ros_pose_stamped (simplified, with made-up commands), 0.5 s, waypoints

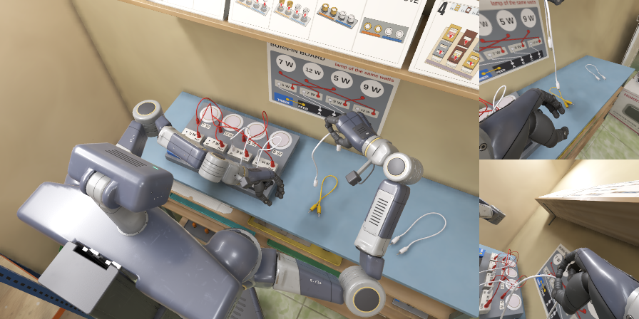R 515 -279 376, 33 55 -77, 39 66 64, 0, tips 19 38 107, 21 51 108, 6 45 63, -10 43 56, -22 42 51. L 357 -177 168, -19 -46 -87, -93 38 0, 24, tips 15 -27 124, 24 -67 125, 6 -66 125, -10 -40 66, -21 -39 59. Base. Camera -112 -419 1202, 44 33 -83, 47 -88 -9
right_pose: {position: {x: 0.5150, y: -0.2795, z: 0.3760}, orientation: {x: 0.251, y: 0.905, z: 0.329, w: 0.093}}
right_gripper: {position: 0.0000}
right_thumb: {thumb_x: 0.0186, thumb_y: 0.0383, thumb_z: 0.1070}
right_index: {index_x: 0.0211, index_y: 0.0512, index_z: 0.1080}
right_middle: {middle_x: 0.0065, middle_y: 0.0448, middle_z: 0.0628}
right_ring: {ring_x: -0.0099, ring_y: 0.0433, ring_z: 0.0558}
right_little: {little_x: -0.0222, little_y: 0.0417, little_z: 0.0513}
left_pose: {position: {x: 0.3566, y: -0.1765, z: 0.1685}, orientation: {x: 0.539, y: -0.802, z: 0.145, w: 0.213}}
left_gripper: {position: 0.0238}
left_thumb: {thumb_x: 0.0149, thumb_y: -0.0274, thumb_z: 0.1244}
left_index: {index_x: 0.0236, index_y: -0.0666, index_z: 0.1251}
left_middle: {middle_x: 0.0064, middle_y: -0.0659, middle_z: 0.1252}
left_ring: {ring_x: -0.0097, ring_y: -0.0403, ring_z: 0.0659}
left_little: {little_x: -0.0214, little_y: -0.0395, little_z: 0.0592}
base: {forward: 0.0000, left: 0.0000, turn_left: 0.000}

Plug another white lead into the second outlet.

right_pose: {position: {x: 0.5151, y: -0.2748, z: 0.3756}, orientation: {x: 0.251, y: 0.905, z: 0.331, w: 0.091}}
right_thumb: {thumb_x: 0.0187, thumb_y: 0.0469, thumb_z: 0.1029}
right_index: {index_x: 0.0212, index_y: 0.0439, index_z: 0.1038}
right_middle: {middle_x: 0.0065, middle_y: 0.0446, middle_z: 0.0630}
right_ring: {ring_x: -0.0100, ring_y: 0.0428, ring_z: 0.0558}
right_little: {little_x: -0.0218, little_y: 0.0417, little_z: 0.0513}
left_pose: {position: {x: 0.3565, y: -0.1763, z: 0.1685}, orientation: {x: 0.539, y: -0.802, z: 0.145, w: 0.213}}
left_gripper: {position: 0.0237}
left_thumb: {thumb_x: 0.0150, thumb_y: -0.0271, thumb_z: 0.1245}
left_index: {index_x: 0.0236, index_y: -0.0670, index_z: 0.1252}
left_middle: {middle_x: 0.0064, middle_y: -0.0656, middle_z: 0.1248}
left_ring: {ring_x: -0.0098, ring_y: -0.0406, ring_z: 0.0663}
left_little: {little_x: -0.0212, little_y: -0.0394, little_z: 0.0586}
base: {forward: 0.0000, left: -0.0003, turn_left: 0.000}
